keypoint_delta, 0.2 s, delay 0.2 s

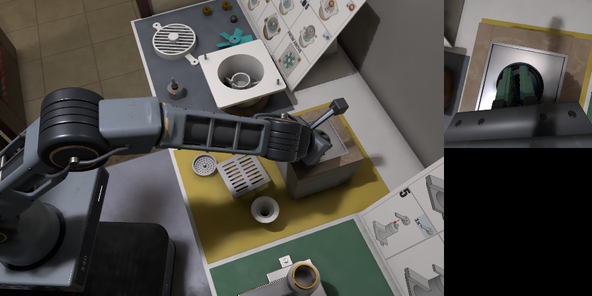R 172 712 424, 53 74 42, 63 -1 -78, 10. Camera 816, -4 87 50, 100 5 0

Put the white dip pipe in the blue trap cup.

R498463498503500496497500503
